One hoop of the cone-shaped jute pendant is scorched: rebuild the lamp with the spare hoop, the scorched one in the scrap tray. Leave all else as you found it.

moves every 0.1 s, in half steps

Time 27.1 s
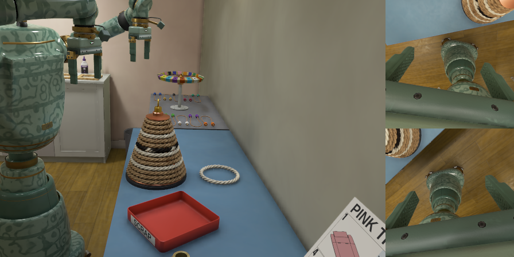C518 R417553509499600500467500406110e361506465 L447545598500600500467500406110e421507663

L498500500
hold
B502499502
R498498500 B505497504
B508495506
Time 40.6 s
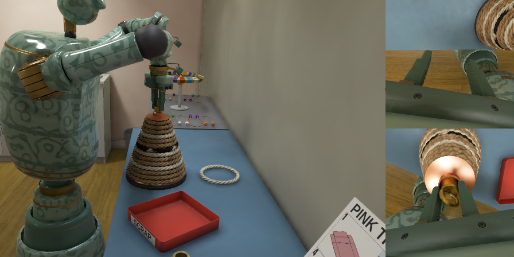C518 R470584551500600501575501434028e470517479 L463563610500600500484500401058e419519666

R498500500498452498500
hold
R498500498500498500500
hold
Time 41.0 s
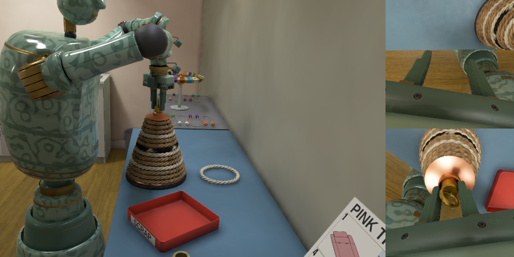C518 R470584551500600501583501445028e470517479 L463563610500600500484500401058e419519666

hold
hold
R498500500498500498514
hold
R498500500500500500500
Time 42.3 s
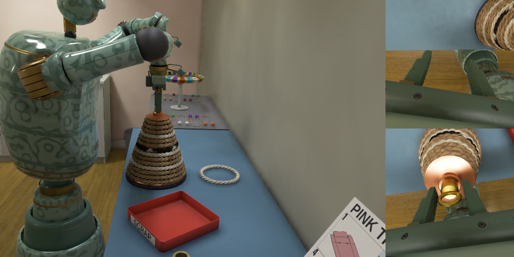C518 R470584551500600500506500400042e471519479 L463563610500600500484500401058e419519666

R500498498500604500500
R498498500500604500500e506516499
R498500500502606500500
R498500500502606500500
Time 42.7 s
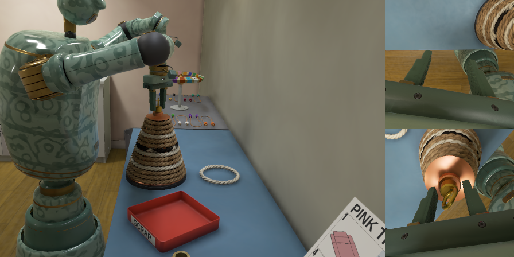C518 R470584551500600500432500427042e472522479 L463563610500600500484500401058e419519666

R500498498500604500500
R500500500500604500500
R498500500502606500500
R498500500502606500500
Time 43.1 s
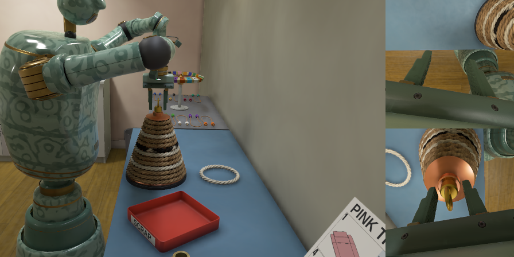C518 R470584551500600500401500489042e473524479 L463563610500600500484500401058e419519666

R500498498500606500500
R500498498500606500500
R498500500500604500500
R498500500500604500500e506526501
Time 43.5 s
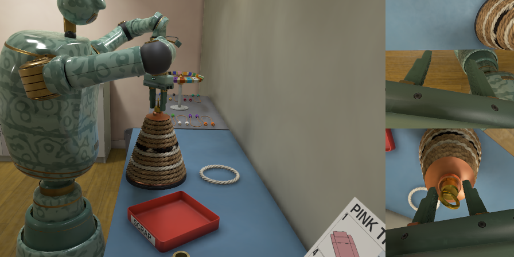C518 R470584551499600499430500572042e474528479 L463563610500600500484500401058e419519666

R500500500502606498500
R500500500502606500500
R498498500500604500500
R498498500500604500500
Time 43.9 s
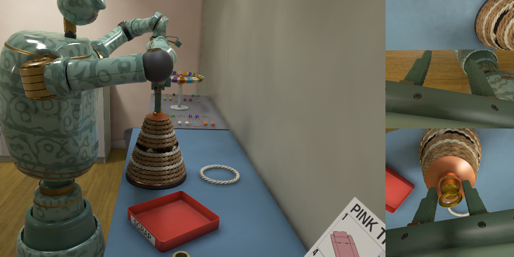C518 R470584551500600500504500600042e475533479 L463563610500600500484500401058e419519666

R498500500500606500500
R500500500500606500500
R500500500502604500500
R500498500502604500500e504532500
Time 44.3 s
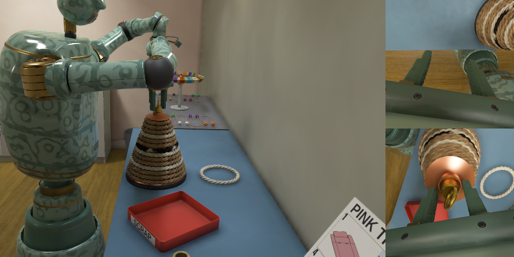C518 R470584551500600501575500566042e475538479 L463563610500600500484500401058e419519666

R498498500500606500500
R498500500500606500500
R500500500500604500500
R500500498502604500500
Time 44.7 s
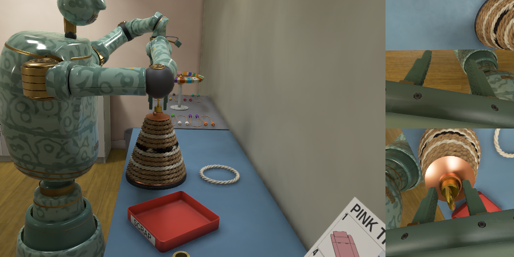C518 R470584551500600500600500491042e476544480 L463563610500600500484500401058e419519666

R500500498502596500500
R500500500500580500500e499530508
R498498500500548500500
R498500500500516500500
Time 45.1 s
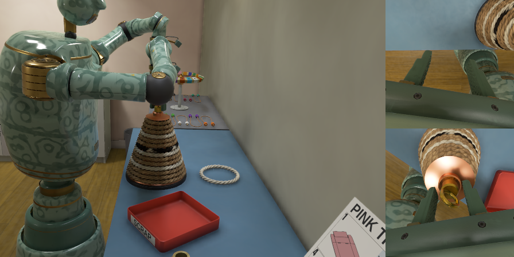C518 R470584551500600501583500445042e476550482 L463563610500600500484500401058e419519666

hold
R498498500500500500475
R498498500
hold
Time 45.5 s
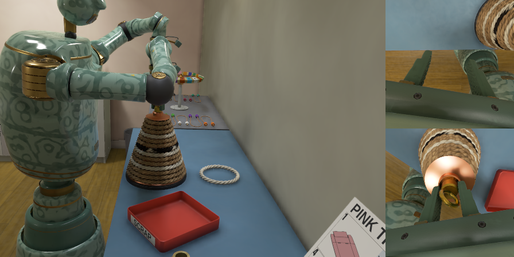C518 R470584551500600501583500444028e476550482 L463563610500600500484500401058e419519666

hold
R498500500500496500500
R498500500500468500500
R498500500500436500500
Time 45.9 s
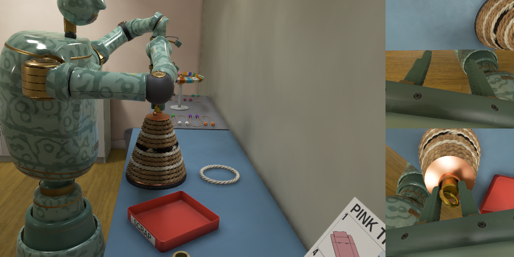C518 R470584551500600501591500460028e476549481 L463563610500600500484500401058e419519666

R498500500498414500500
R498500500498400500500
R498500500498396500500
R498500498498396498500e499478494
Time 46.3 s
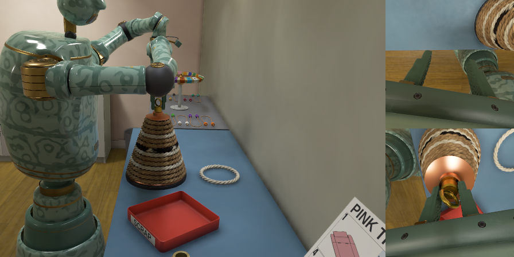C518 R470584551499600501594500533028e476543480 L463563610500600500484500401058e419519666

R498500498498394498500
R498500500498394500500
R498500500500396500500
R498500498500394500500
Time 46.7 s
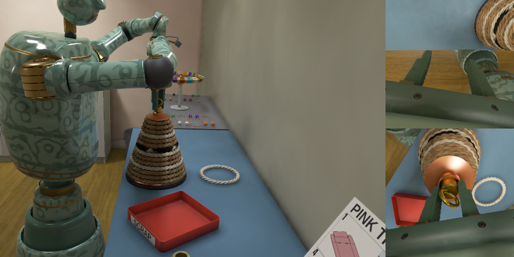C518 R470584551499600500541500591028e475537479 L463563610500600500484500401058e419519666

R498500498498394498500
R498500498498396498500
R498500498498396500500
R498500498498394500500e496482502
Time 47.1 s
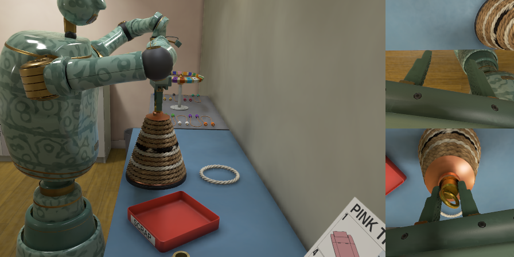C518 R470584551499600500462499592028e474531479 L463563610500600500484500401058e419519666

R498500498498394498500
R498500498498396498500
R498500498498394498500
R498500498498394498500
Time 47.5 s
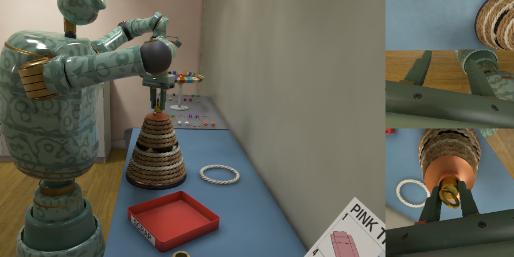C518 R470584551500600500407500536028e473527478 L463563610500600500484500401058e419519666

R498500498498396498500
R498500498498396498500
R498500498498394498500e496488504
R498500498498394498500
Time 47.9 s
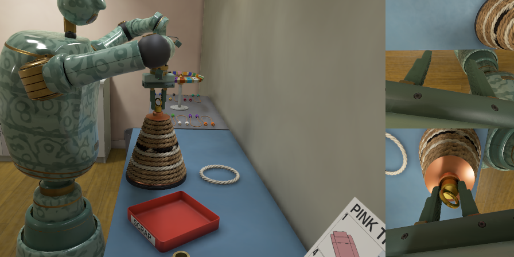C518 R470584551500600500410500457028e472523479 L463563610500600500484500401058e419519666

R498500498498394498500
R498500498500394500500
R498500498500394500500
R498500498500394500500
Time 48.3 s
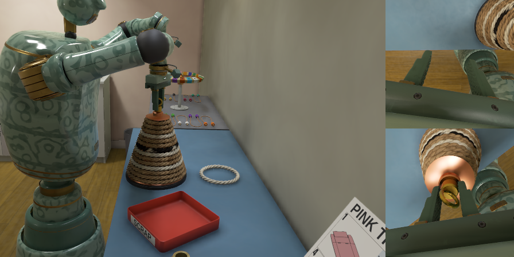C518 R470584551500600500469500405028e471520479 L463563610500600500484500401058e419519666

R498500498498396500500
R498500498498396498500
R498500498500394498500
R498500498498396500500
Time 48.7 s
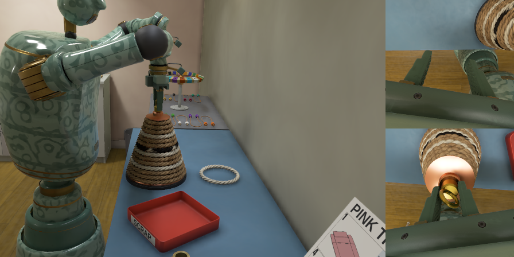C518 R470584551500600501547501412028e470518479 L463563610500600500484500401058e419519666

R498500498498404500500
R498500498498418500500
R498500498498450500500
hold
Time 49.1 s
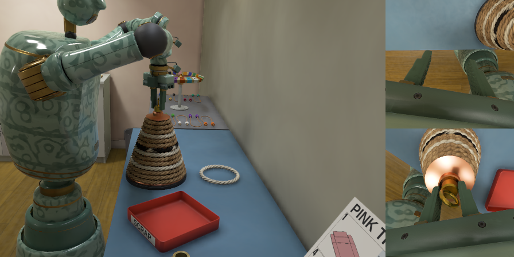C518 R470583551500600501583501445028e470517479 L463563610500600500484500401058e419519666

hold
R498500498500500498514
hold
hold
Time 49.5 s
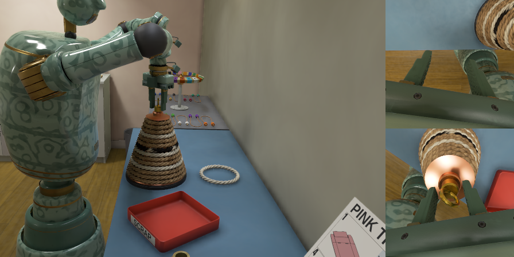C518 R470584551500600501584500445042e470516479 L463563610500600500484500401058e419519666

hold
R500500502498504500500
R500500500500532500500e504510502
R498498500500564500500
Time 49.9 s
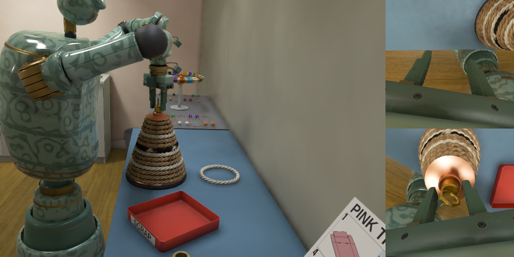C518 R470584551500600500573500432042e470517479 L463563610500600500484500401058e419519666

R498498500502586500500
R500500500502598500500
R500500500500604500500
R500498500500606500500
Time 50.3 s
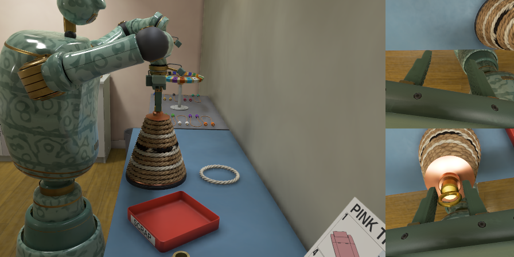C518 R470584551500600500506500400042e471519479 L463563610500600500484500401058e419519666

R498498498502606500500
R498500498502606500500
R500500500502604500500
R500500500500606500500
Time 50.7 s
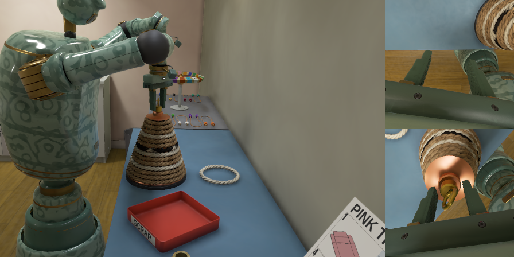C518 R470584551500600500432500427042e472521479 L463563610500600500484500401058e419519666

R498500500500606500500e504518502
R498498500502604500500
R500498498502604500500
R500498498500606500500
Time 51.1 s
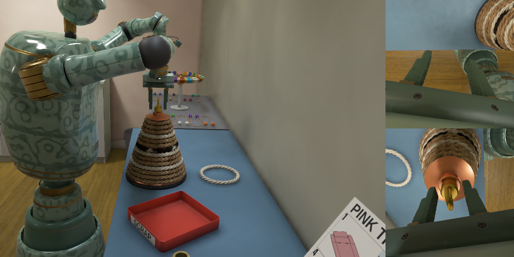C518 R470584551500600500400500499042e473524479 L463563610500600500484500401058e419519666

R498500500500606500500
R498500500500606500500
R500500500502604500500e506524499
R500500500502604498500
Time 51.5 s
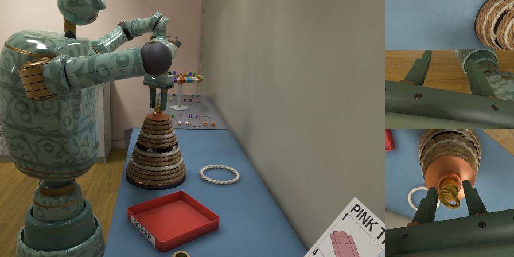C518 R470584551500600500430500572042e474528479 L463563610500600500484500401058e419519666

R498500500500606500500
R498498500500606500500
R500498500500604500500
R498500498500604500500
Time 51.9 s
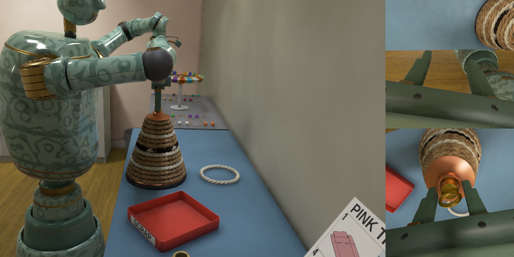C518 R470584551499600500504500600042e475532479 L463563610500600500484500401058e419519666

R498500500502606500500e504528502
R500500500502604500500
R500500500500604500500
R498500500500606500500
